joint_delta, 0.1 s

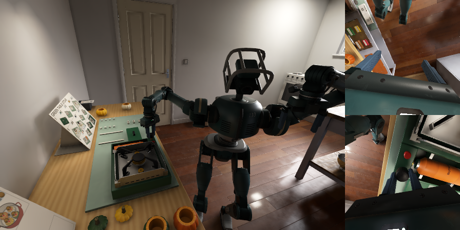R joints 78 133 -69 129 -74 94 -63, 155 -493 109, 1 3 -100, 87 -49 -1, 33. L joints 155 42 -110 106 142 -102 62, 309 171 327, 0 0 -100, 0 100 0, 110. Torso joints 314. Base. Camera 932 -230 618, -90 -15 -42, -18 98 2

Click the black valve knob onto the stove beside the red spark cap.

R503507494505497493502467 B500500500
